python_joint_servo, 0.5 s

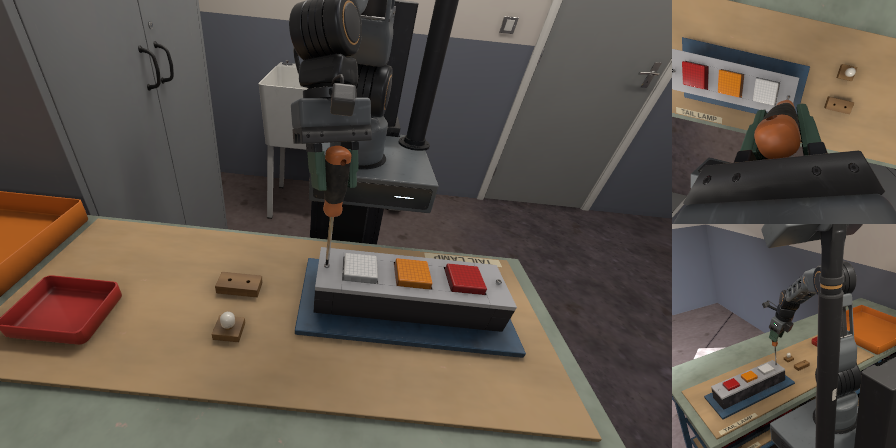R joints 11 2 123 20 38 -49, 462 -40 238, 35 15 -92, 39 -92 0, 32. Torso joints 559. Base. Camera 880 -28 461, -81 0 -58, -7 99 8
arm.servo_j([0.200, 0.032, 2.151, 0.358, 0.660, -0.847])
arm.gripper.move(0.032)
torso.move(0.559)
base.move(0.000, 0.000, 0.000)

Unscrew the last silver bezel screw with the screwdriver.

arm.servo_j([0.280, 0.246, 1.895, 0.429, 1.096, -1.913])
arm.gripper.move(0.001)
